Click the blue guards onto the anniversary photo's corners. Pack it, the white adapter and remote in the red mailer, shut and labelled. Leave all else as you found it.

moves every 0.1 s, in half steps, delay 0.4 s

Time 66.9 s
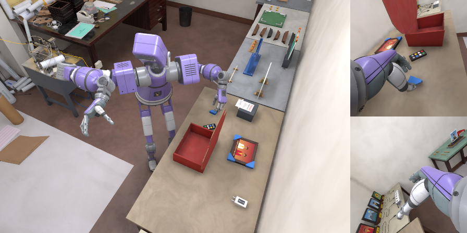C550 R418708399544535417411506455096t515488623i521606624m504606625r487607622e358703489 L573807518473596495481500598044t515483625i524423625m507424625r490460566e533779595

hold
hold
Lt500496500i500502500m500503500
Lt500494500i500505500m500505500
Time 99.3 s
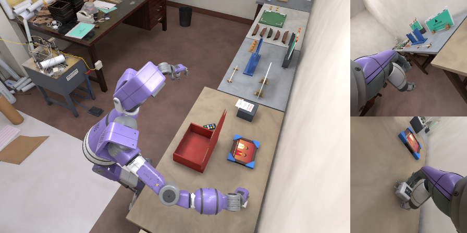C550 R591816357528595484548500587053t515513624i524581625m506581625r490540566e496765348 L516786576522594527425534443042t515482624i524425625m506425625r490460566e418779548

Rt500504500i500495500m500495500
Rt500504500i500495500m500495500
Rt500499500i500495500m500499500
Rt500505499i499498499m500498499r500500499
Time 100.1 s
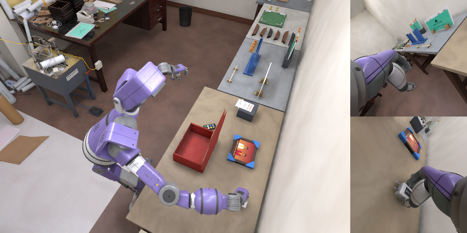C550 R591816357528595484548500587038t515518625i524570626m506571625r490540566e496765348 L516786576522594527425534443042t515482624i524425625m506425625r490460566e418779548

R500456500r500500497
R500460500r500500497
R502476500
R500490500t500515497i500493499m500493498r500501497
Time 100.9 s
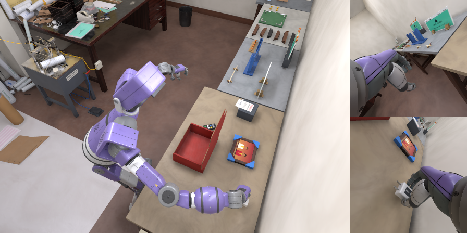C550 R591807357528595484548500587035t515520624i523571625m506571625r490541559e496762346 L516786576522594527425534443042t515482624i524425625m506425625r490460566e418779548

R500496502
R502476510500498498500
R501450518497498496500
R499424533497498494500
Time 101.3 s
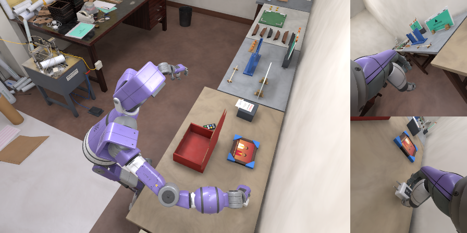C550 R591807357528595484548500587035t515520624i524571625m506571625r490542556e496762346 L516786576522594527425534443042t515482624i524425625m506425625r490460566e418779548

R497408543497496492500e497472482
R495402552499494492500
R491402552499494492500
R487402555499496492500
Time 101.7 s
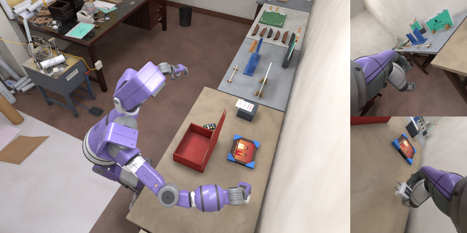C550 R591796361531594483547500588035t515520624i524571625m506571625r490542556e495760344 L516786576522594527425534443042t515482624i524425625m506425625r490460566e418779548

R485400555499496492500
R481404556499494492500
R477404557499494494500
R474408559499494494500
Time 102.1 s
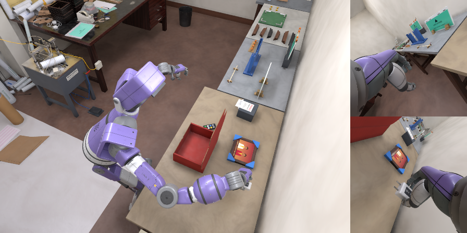C550 R590778371537591483544499590035t515520624i524571625m506571625r490542556e495754342 L516786576522594527425534443042t515482624i524425625m506425625r490460566e418779548

R470406560499494494500
R468412560499494496500t502515497r500501500e516460509
R465412559501494496500e516454509
R460414562502494498500e517458515
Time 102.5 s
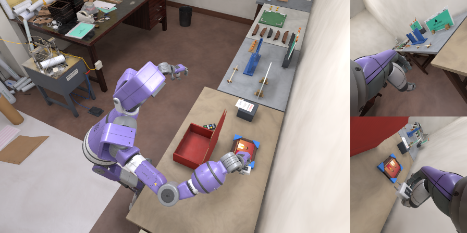C550 R585756384543589484540498592035t515520624i524571625m506571625r490542556e498748342 L516786576522594527425534443042t515482624i524425625m506425625r490460566e418779548

R456414564
R453418567500496498500
R448424566502496498500
R442430567504496497500
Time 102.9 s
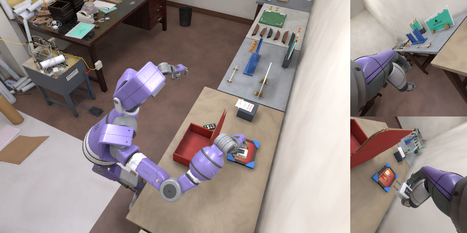C550 R577738397545588486537496593035t516520624i524571625m506571625r490543556e501739345 L516786576522594527425534443042t515482624i524425625m506425625r490460566e418779548

R437436572504496499500
R434450574504496499500
R428462577504496497500
R426486576506498497500
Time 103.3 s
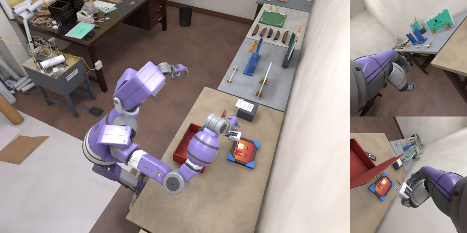C550 R568724409547587487535495594035t516520624i524571625m506571625r490543556e505731350 L516786576522594527425534443042t515482624i524425625m506425625r490460566e418778548

R424510576508498497500
R431542571510500496500
R440564563510502498500
R454586550508504501500
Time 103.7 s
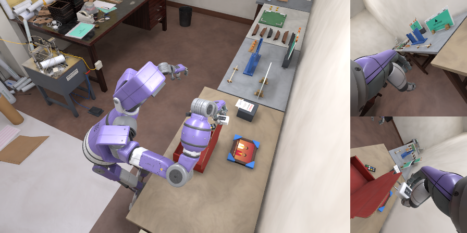C550 R553716425549587491532492594035t516520624i524571625m506571625r490543556e508726355 L516786576522594527425534443042t515482624i524425625m506425625r490460566e418778548

R465598543506504501500e500556500
R477604532505504503500e495558497
R486608527503504506500
R494610521501504508500
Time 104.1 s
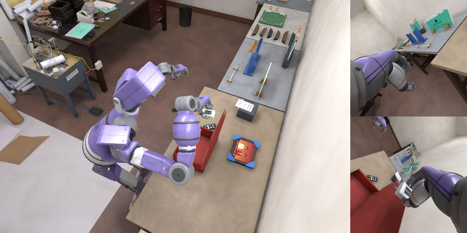C550 R541728438551586495534485593035t516520624i524571625m506571625r490543556e509733358 L516786576522594527425534443042t515482624i524425625m506425625r490460566e418778548

R499610518500506510500
R505610515498506511500
R508612513498506511500
R510612510496506511500
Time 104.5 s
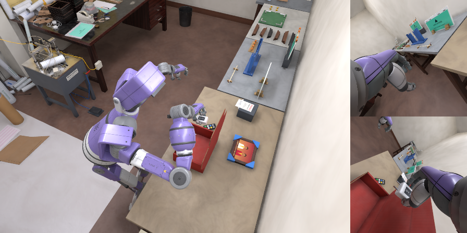C550 R537753444547588496538485591035t516520624i524571625m506571625r490543556e508746358 L516786576522594527425534443042t515482624i524425625m506425625r490460566e418778548

R514612510496506511500
R518610509496504511500
R519612507496504513500e483544507
R521608505496504511500e485538507
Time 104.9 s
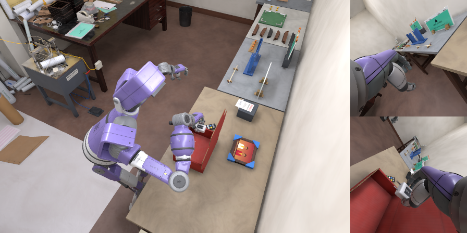C550 R538774446540591492542489590035t516520624i524571625m506571625r490543556e505759359 L516786576522594527425534443042t515482624i524425625m506425625r490460566e418778548

R521598503495504509500
R516580501495504507500
R510558500497502505500
R506528499
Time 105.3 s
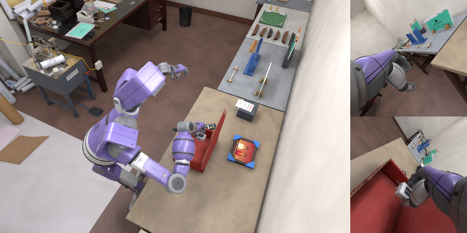C550 R542796448532594488546496589035t516520624i524571625m506571625r490543556e501769361 L516786576522594527425534443042t515482624i524425625m506425625r490460566e418779548

hold
R500500500t500515497
hold
hold
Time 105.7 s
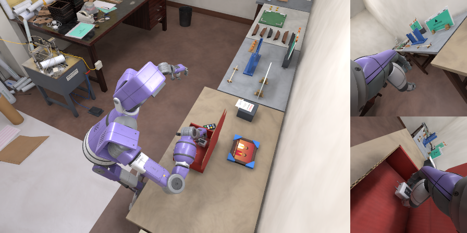C550 R544809448529595485547500588035t516520624i524571625m506571625r490543556e499774362 L516786576522594527425534443042t515482624i524425625m506425625r490460566e418779548

R500514500
R500528500502502502500
R500536500
R500530500t500511498i499495499m499495499
R500520500t500504500i500498500m500498500
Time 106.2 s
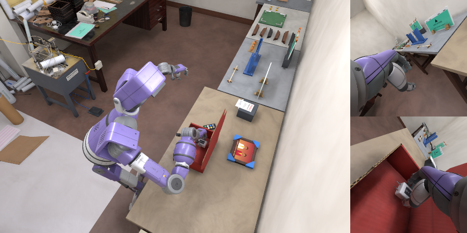C550 R544810448529595485547499588035t515521624i524571625m506571625r490543556e499774362 L516786576522594527425534443042t515482624i524425625m506425625r490460566e418779548

Rt500499500i500501500m500501500
Rt500499500
Rt501499500i500502500m500502500
Rt501498500i500503500m500503500
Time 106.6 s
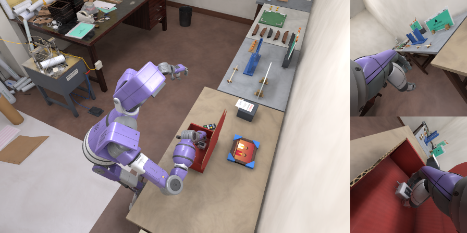C550 R544816448528595486548499588036t515520624i524571625m506571625r490543556e497777362 L516786576522594527425534443042t515482624i524425625m506425625r490460566e418779548

R500500500t500495500i500507500m500506500r500499501
Rt500496500i500508500r500499505
Rt500499500r500497507
Rr500498507
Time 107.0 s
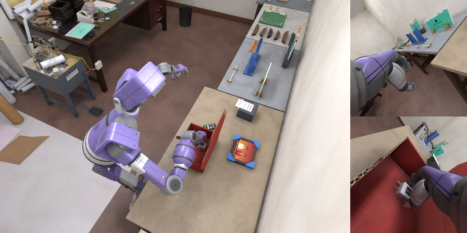C550 R544816448528595486548499588040t515518624i524573625m506573625r490543556e497777362 L516786576522594527425534443042t515482624i524425625m506425625r490460566e418779548

R500496500t500501500r500499505
R500476500i500499500
R500454500i500498500
R502444500r500500501
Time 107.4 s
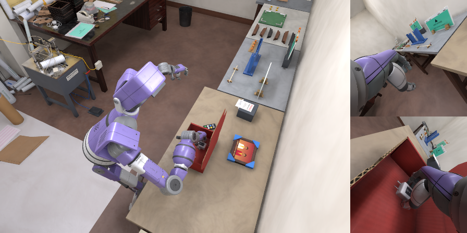C550 R544816448528595486548499588049t515515624i524580625m506578625r490540564e497777362 L516786576522594527425534443042t515482624i524425625m506425625r490460566e418779548

R500452500
R500470500
hold
hold
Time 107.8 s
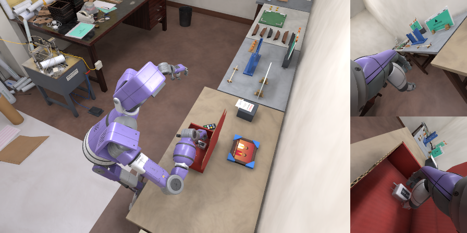C550 R544809448528595486548499588048t515515624i524579625m506578625r490540566e499774362 L516786576522594527425534443042t515482624i524425625m506425625r490460566e418779548

R500500500
hold
hold
R492480489500498500500t500494500i500505500m500506500e502484486
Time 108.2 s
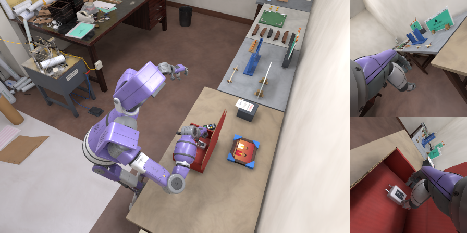C550 R544805448528595486548499588048t515515624i524579625m506578625r490540566e500773362 L516786576522594527425534443042t515482624i524425625m506425625r490460566e418779548

R483458474500496500500t500489500i500511500m500511500
R476438455500494500500
R468428443500492500500
R466420433500490498500
R467420428498490500500
R469422428498490500500
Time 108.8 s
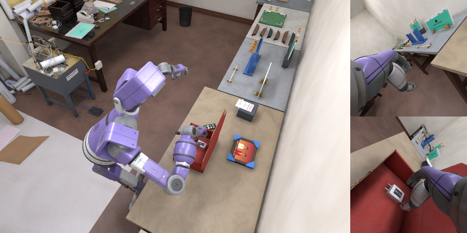C550 R541798443528595487546499589066t515506624i524588626m506588626r490540566e500768357 L516786576522594527425534443042t515482624i524425625m506425625r490460566e418779548

R471422426498490500500
R474420421498490500500
R478420419498490500500
R484424418498490500500
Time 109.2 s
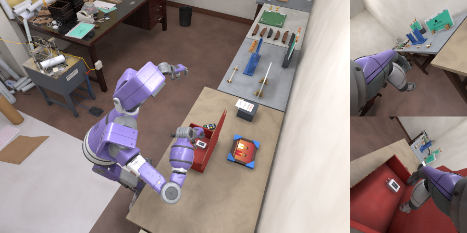C550 R534780428531595489539499592070t515505624i524589625m506589625r490540566e495759344 L516786576522594527425534443042t515482624i524425625m506425625r490460566e418779548

R488428417498490500500
R495428414498490500500
R501430413498488500500
R513436411498488500500
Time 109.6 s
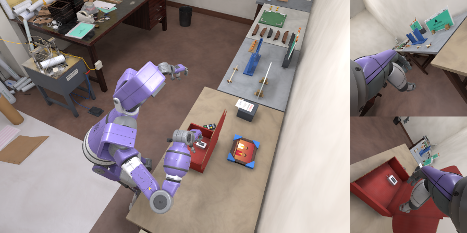C550 R530764411532594490532500595070t515505624i524589625m506589625r490540566e486749331 L516786576522594527425534443042t515482624i524425625m506425625r490460566e418779548

R523442407498488498500e462470478
R539458408498488498500
R554472412500488498500
R570498423500490498500
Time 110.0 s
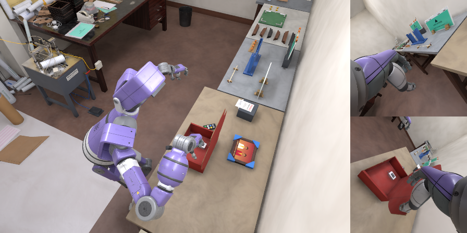C550 R530752395533594491525500597070t515505624i524589625m506589625r490540566e475741323 L516786576522594527425534443042t515482624i524425625m506425625r490460566e418779548

R580518434499492496500
R581540452499494496500
R577552466
R561550479500498498500
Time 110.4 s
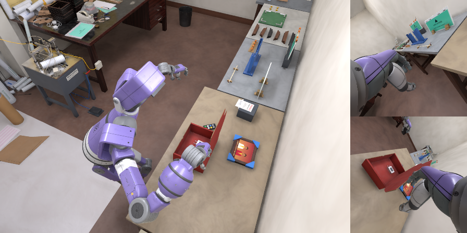C550 R543746376535593494516500599070t515505624i524589625m506589625r490540566e473739322 L516786576522594527425534443042t515482624i524425625m506425625r490460566e418778548

R541538489
R522522496
hold
hold
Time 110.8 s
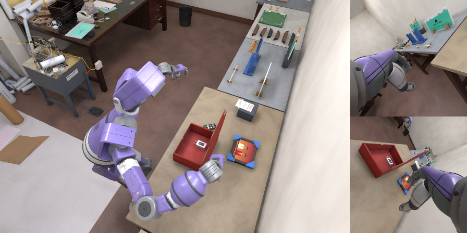C550 R556754370536593496513499599070t515505624i524589625m506589625r490540566e478743325 L516786576522594527425534443042t515482624i524425625m506425625r490460566e418778548

R500500500
Re495492495
Re490482491
Re486472488
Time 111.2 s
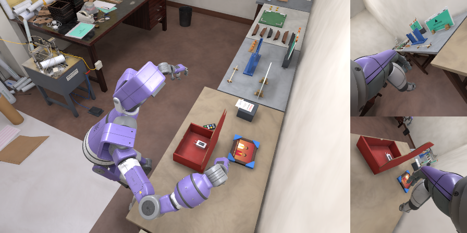C550 R559757369537593496513499599070t515505624i524589625m506589625r490540566e480745326 L516786576522594527425534443042t515482624i524425625m506425625r490460566e418778548

Re486464488
Re484464489
Re488464492
Re486466492
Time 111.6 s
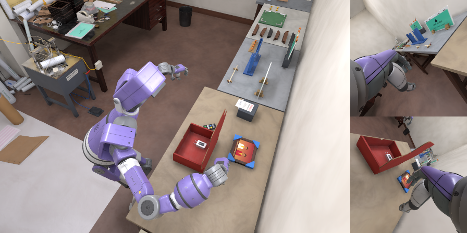C550 R559757369537593496513500599070t515505624i524589625m506589625r490540566e478741325 L516785576522594527425534443042t515482624i524425625m506425625r490460566e418779548

Re489468494
Re489470496
Re491472497
hold
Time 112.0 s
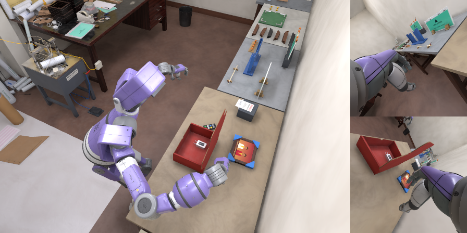C550 R559757369537593495513500599070t515505624i524589625m506589625r490540566e476734323 L516786576522594527425534443042t515482624i524425625m506425625r490460566e418779548

hold
hold
B500500501
B502499510
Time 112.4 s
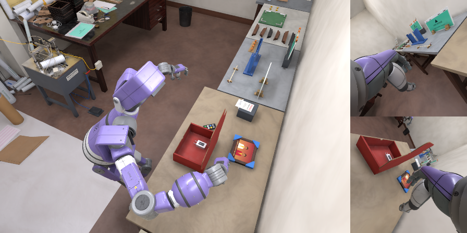C550 R559757369537593496513500599070t515505624i524589625m506589625r490540566e474729322 L516786576522594527425534443042t515482624i524425625m506425625r490460566e418778547

B504497524
B507494541
B509492555
B511491566
B513491573
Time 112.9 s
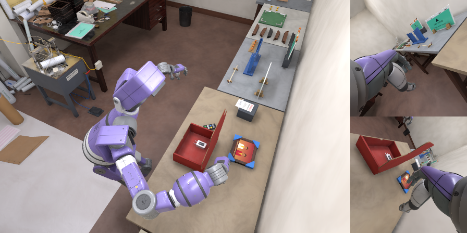C550 R561757373537593497510500599070t515505624i524589625m506589625r490540566e479729323 L513786578521594527427534441042t515482624i524425625m506425625r490460566e415778547

B513491575
B512491571
B511491563
B509493551
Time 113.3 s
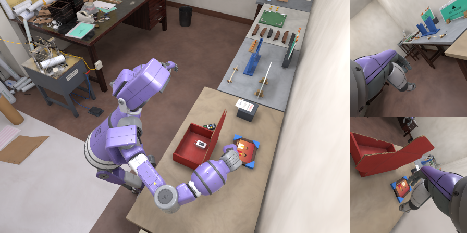C550 R575757394537593503493499600070t515505624i524589625m506589625r490540566e502729331 L492786588516594531438534429042t515482624i524425625m506425625r490460566e401778540

B506495536
B503498519
hold
hold
